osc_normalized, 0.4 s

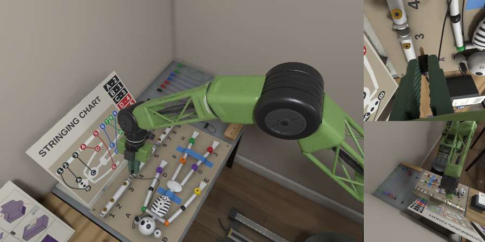R 1002 181 111, -3 35 -94, -100 -8 0, 12. Base. Camera 647 474 979, 28 -54 -80, -89 -46 0

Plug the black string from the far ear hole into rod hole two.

[0.184, 0.472, -0.066, 0.582, -0.022, -0.307, 1.00, 0.000, 0.000, 0.000]
